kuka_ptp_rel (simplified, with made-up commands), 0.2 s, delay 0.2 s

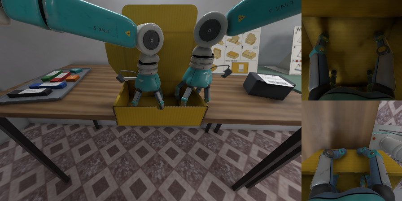R joints 85 38 -94 89 -90 68 110, 474 -130 811, 0 -1 -100, -74 67 -1, 66, tips 0 -26 124, 25 0 124, 0 54 123, -52 0 124. L joints 81 19 -85 72 -96 75 117, 478 23 792, 0 0 -100, 68 73 0, 126, tips 0 73 123, 73 0 123, 0 -73 123, -73 0 123. Torso joints 415. Base. Head 2 34. Camera 164 3 1025, 83 3 -56, 3 -100 0

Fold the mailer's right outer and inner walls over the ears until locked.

R: PTP_REL {A1 0.01, A2 -0.06, A3 -0.01, A4 -0.05, A5 0.01, A6 0.02, A7 0.01}
R: GRIP(39.2)
R: SET_thumb({thumb_x 0.0, thumb_y 2.3, thumb_z -1.8})
R: SET_index({index_x -2.8, index_y 0.0, index_z -1.9})
L: PTP_REL {A1 -0.02, A2 0.05, A3 0.00, A4 0.03, A5 0.00, A6 -0.02, A7 -0.02}
L: GRIP(116.9)
